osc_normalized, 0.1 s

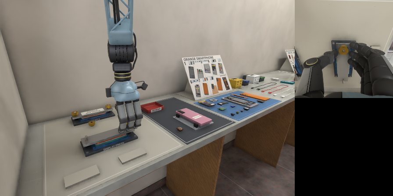R 737 -2 59, 0 0 -100, -97 25 0, 33, tips 0 -30 176, 30 25 178, 0 26 178, -30 24 178. Base. Camera 278 324 358, 68 -66 -33, -70 -71 -1

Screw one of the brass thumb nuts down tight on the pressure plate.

[-0.017, -0.002, 0.000, -0.001, 0.003, 0.289, 0.59, 0.000, 0.000, 0.000, 0.000, 0.000, 0.000, 0.000, 0.000, 0.000, 0.000, 0.000, 0.000, 0.000, 0.000, 0.000]
